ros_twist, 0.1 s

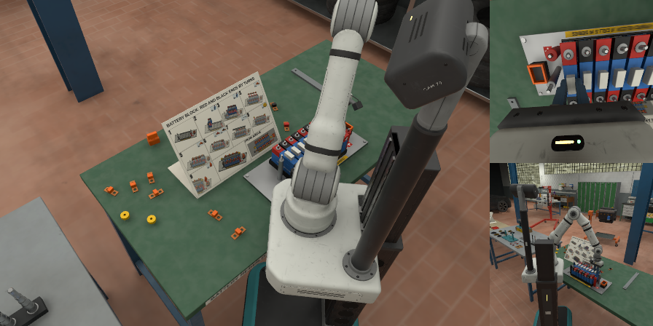R -30 -432 129, 0 0 -100, 68 73 0, 16. Base. Camera 167 630 1117, 8 -64 -76, -99 -11 -1

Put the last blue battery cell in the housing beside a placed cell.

twist: {linear: {x: -0.001, y: -0.002, z: -0.021}, angular: {x: 0.00, y: 0.00, z: 0.00}}
gripper: {position: 0.008}
cmd_vel: {linear: {x: 0.000, y: 0.000}, angular: {z: 0.00}}
